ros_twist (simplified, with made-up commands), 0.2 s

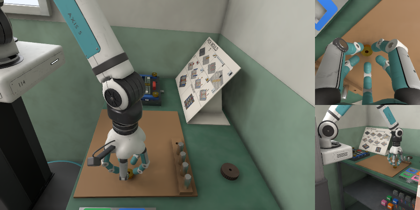R 518 -186 54, 0 0 -100, -10 100 0, 37, tips 0 -27 146, 25 -8 146, 16 22 147, -16 22 147, -25 -8 147. Base. Camera 601 -517 502, -3 83 -56, 99 9 8

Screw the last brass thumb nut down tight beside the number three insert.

twist: {linear: {x: -0.002, y: 0.009, z: -0.004}, angular: {x: 0.00, y: 0.00, z: 0.00}}
gripper: {position: 0.037}
thumb: {thumb_x: 0.000, thumb_y: 0.000, thumb_z: 0.000}
index: {index_x: 0.000, index_y: 0.000, index_z: 0.000}
middle: {middle_x: 0.000, middle_y: 0.000, middle_z: 0.000}
ring: {ring_x: 0.000, ring_y: 0.000, ring_z: 0.000}
little: {little_x: 0.000, little_y: 0.000, little_z: 0.000}
cmd_vel: {linear: {x: 0.000, y: 0.000}, angular: {z: 0.00}}
